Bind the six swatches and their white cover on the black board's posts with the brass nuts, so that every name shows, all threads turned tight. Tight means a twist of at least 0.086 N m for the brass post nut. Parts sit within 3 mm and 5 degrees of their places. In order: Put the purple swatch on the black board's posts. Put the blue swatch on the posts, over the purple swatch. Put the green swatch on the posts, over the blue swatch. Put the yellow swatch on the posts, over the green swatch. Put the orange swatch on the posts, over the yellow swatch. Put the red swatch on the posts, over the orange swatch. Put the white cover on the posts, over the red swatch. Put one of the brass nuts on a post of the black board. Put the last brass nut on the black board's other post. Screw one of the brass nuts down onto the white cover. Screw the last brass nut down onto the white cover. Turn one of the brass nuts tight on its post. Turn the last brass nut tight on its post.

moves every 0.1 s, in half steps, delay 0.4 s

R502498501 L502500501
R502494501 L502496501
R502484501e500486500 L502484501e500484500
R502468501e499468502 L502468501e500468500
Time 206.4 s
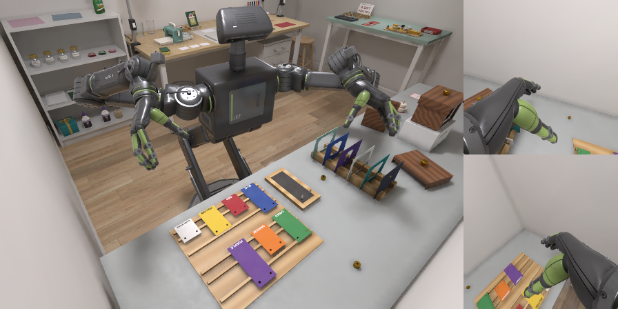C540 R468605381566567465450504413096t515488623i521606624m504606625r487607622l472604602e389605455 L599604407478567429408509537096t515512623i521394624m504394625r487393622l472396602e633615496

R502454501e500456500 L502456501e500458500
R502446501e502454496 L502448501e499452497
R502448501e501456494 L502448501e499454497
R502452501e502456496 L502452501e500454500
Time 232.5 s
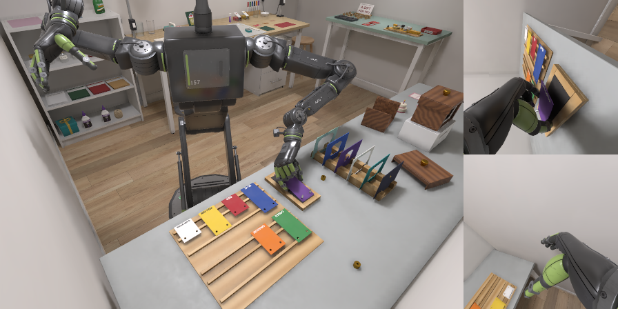C540 R404573414557564448429507430096t515488623i521606624m504606625r487607622l472604602e349576507 L558667415541575448579500561036t515488624i515418625m506456571r490460563l479461557e611609503

hold
hold
hold
hold
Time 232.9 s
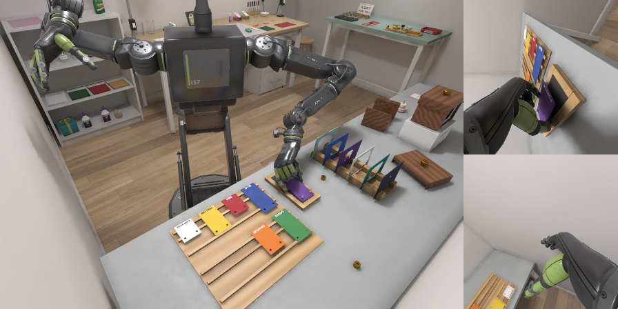C540 R404573414557564448429507430096t515488623i521606624m504606625r487607622l472604602e349576507 L558667415541575448579500561036t515488624i515418625m506456571r490460563l479461557e610609504

L500500500t500499500i500502500
L500502500t501500500i500501500
Lt500502500i500498500
L500498500t500504500i500495500
L500488500t499507500i500492500m500500501r500500501l500500501
L496478498i500494500m500500502r500500502l500500502
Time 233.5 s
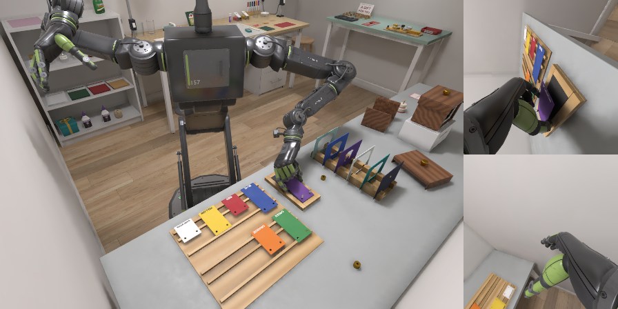C540 R404573414557564448429507430096t515488623i521606624m504606625r487607622l472604602e349576507 L558667415541575448579500561036t515489624i515418625m506456571r490460563l479461557e610609503

L477470493496500498500m500500502e497496479
L450466484492500494500m500500502r500500502
L425480475490502493500l500500501
L408500469490502493500
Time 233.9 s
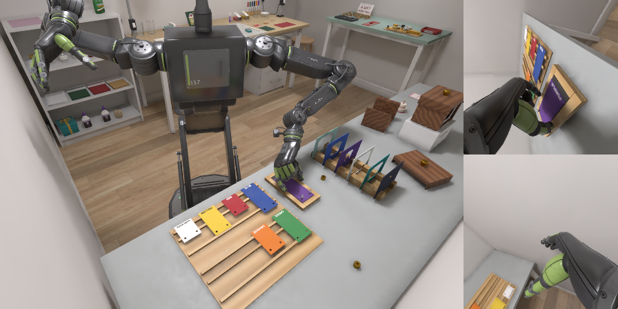C540 R404573414557564448429507430096t515488623i521606624m504606625r487607622l472604602e349576507 L558666415541575448579500561045t515494624i515411626m506456572r490460563l479461557e611609503

L404510467492500494500
L408512469494500495500
L434520475
L461526485
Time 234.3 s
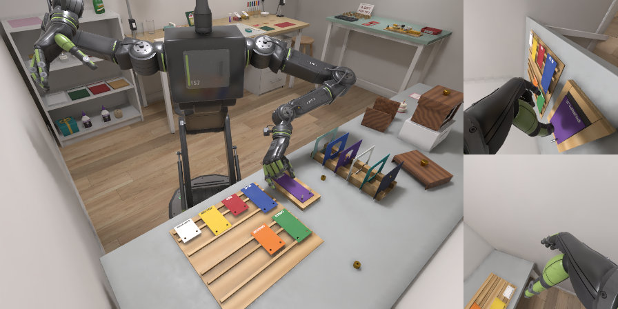C540 R404573414557564448429507430096t515488623i521606624m504606625r487607622l472604602e349576506 L545661411543570443579500561048t515496624i515410625m506456574r490460566l478461559e608612495

L486518493
hold
L502500501
hold
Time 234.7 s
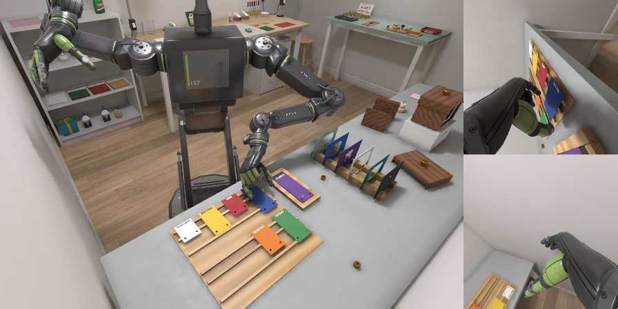C540 R404573414557564448429507430096t515488623i521606624m504606625r487607622l472604602e349576506 L529665404545567441579500561048t515496624i515410625m506456574r490460566l478461559e596624478

hold
L501510503t500494500i500505500
L501518507e498504504
L502518505t500495500i500505500e499502502
L502512501t500495500i500505500
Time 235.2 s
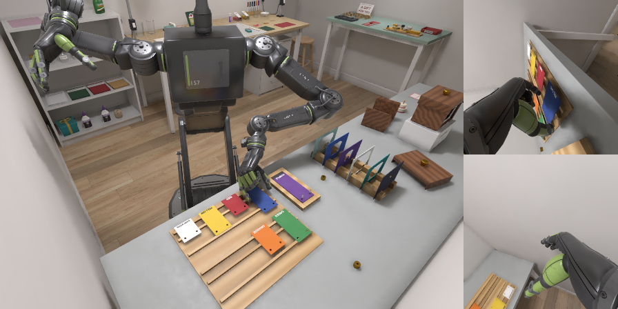C540 R404573414557564448429507430096t515488623i521606624m504606625r487607622l472604602e349576506 L528666404545567441579500561048t515496624i515410625m506456574r490460566l478461559e594626477

Li500505500
Lt500496500i500505500
L502500501t500501500i500501500
Lt501498500i501502500m500500499r500500499
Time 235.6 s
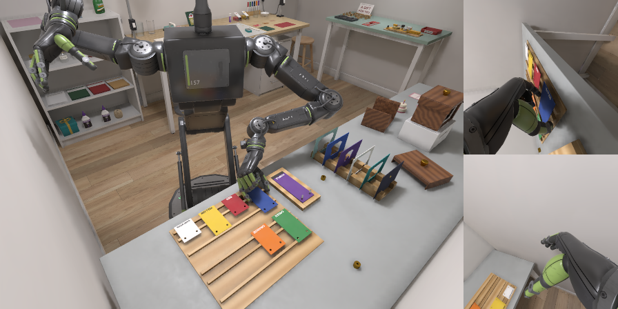C540 R404573414557564448429507430096t515488623i521606624m504606625r487607622l472604602e349576507 L527669404545567441579500561041t515492624i515414625m506456574r490460566l478461559e594626477

Lm500500498r500499498l501500498
Lt501497500i501503500m500500497
Lr500500498
Ll500500499
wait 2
L502484501
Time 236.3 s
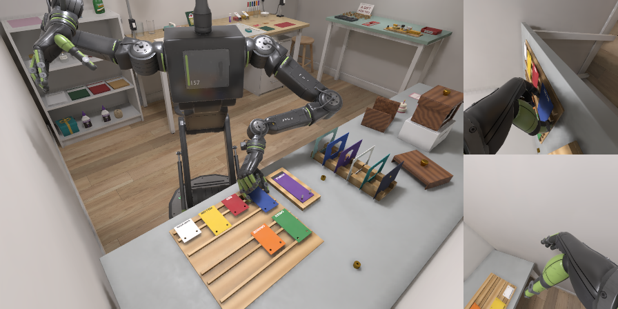C540 R404573414557564448429507430096t515488623i521606624m504606625r487607622l472604602e349576506 L527670404545567441579500561037t515489624i515418625m506456571r491459564l479461558e594627477

L505466503
L526448506502500501500
L554442514503500504500
L583460522506500505500
L600484528508500506500
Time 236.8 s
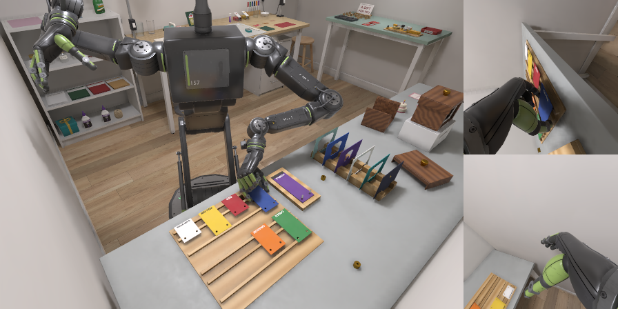C540 R404573414557564448429507430096t515488623i521606624m504606625r487607622l472604602e349576506 L527668404545567441579500561036t515489624i515418625m506456571r491460563l479461557e594626477

L605498531508498506500
L597500529506498505500
L569508519
L536516509
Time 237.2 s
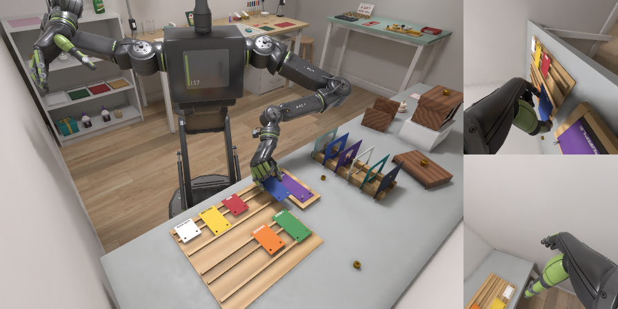C540 R404573414557564448429507430096t515488623i521606624m504606625r487607622l472604602e349576506 L540659408543570443580500561036t515489624i515418625m506456571r491460563l479461557e602617485

L512514504
hold
L501500498
hold
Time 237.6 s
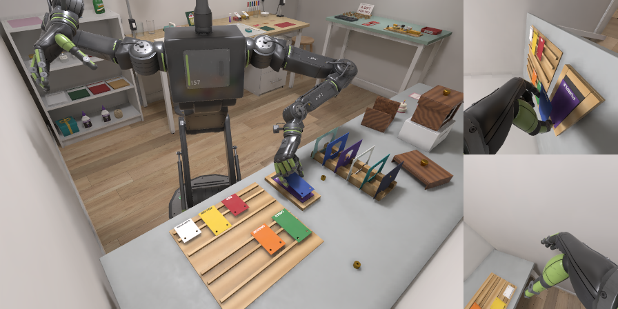C540 R404573414557564448429507430096t515488623i521606624m504606625r487607622l472604602e349576506 L557661413541573446579500561036t515489624i515418625m506456571r491460563l479461557e611607503

hold
hold
L501500503500502500500
L500502504
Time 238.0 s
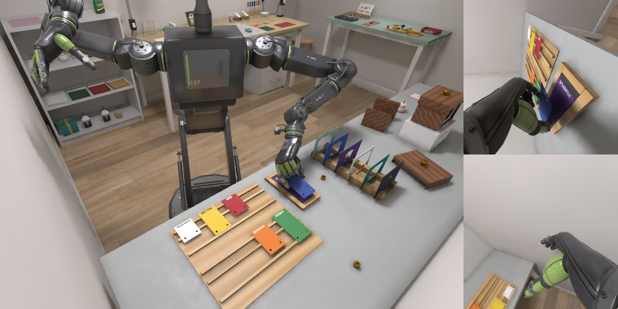C540 R404573414557564448429507430096t515488623i521606624m504606625r487607622l472604602e349576507 L558662413542573446579500561036t515489624i515418625m506456571r491460563l479461557e611607504

L500506504
L501506503
L500506500
L498504499
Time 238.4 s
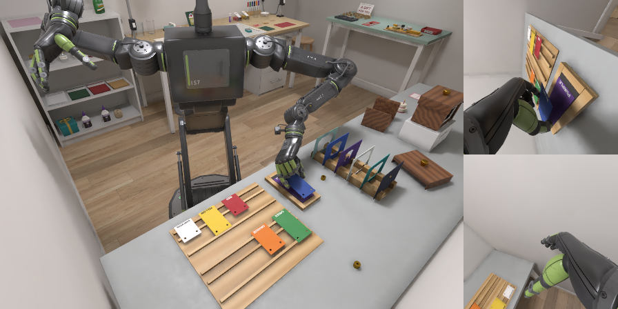C540 R404573414557564448429507430096t515488623i521606624m504606625r487607622l472604602e349576506 L558662414541573446579500561036t515489624i515418625m506456571r491460563l479461557e611607504

L498502499
L503500499
L503500499
hold
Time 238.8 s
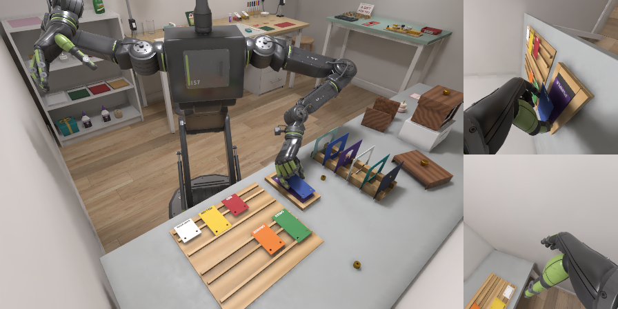C540 R404573414557564448429507430096t515488623i521606624m504606625r487607622l472604602e349576506 L558663414541573446580500561036t515489624i515418625m506456571r491460563l479461557e611608504

hold
hold
hold
L500502500
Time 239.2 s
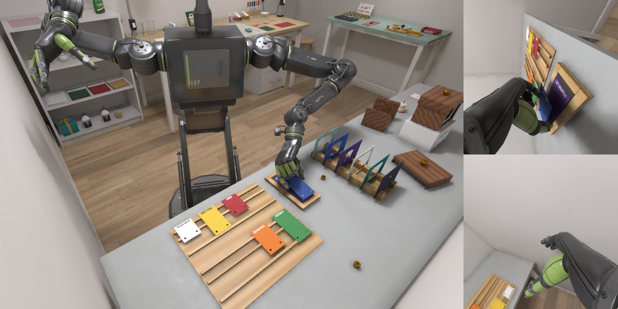C540 R404573414557564448429507430096t515488623i521606624m504606625r487607622l472604602e349576506 L558664414541573446580500561036t515489624i515418625m506456571r491460563l479461557e611608504

L500508500
L500512500
L500512500
L502508501
